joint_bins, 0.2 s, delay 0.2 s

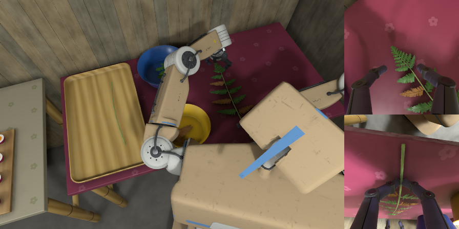R joints 121 -7 -111 120 -58 -15 91, 340 8 18, 34 24 -91, -57 82 0, 0, tips 0 -10 146, 0 7 146. L joints 114 3 -128 51 -54 26 -131, 612 164 53, 30 -8 -95, -16 -99 4, 64, tips 0 41 146, 0 -39 147. Torso joints 328. Base. Camera -167 151 949, 46 16 -88, 23 -97 -6

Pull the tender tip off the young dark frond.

128 128 128 128 128 128 128 0 128 128 128 128 128 128 124 128 127 127 131 126 128 130 128 128 128 128 128 128 128 128 128 128
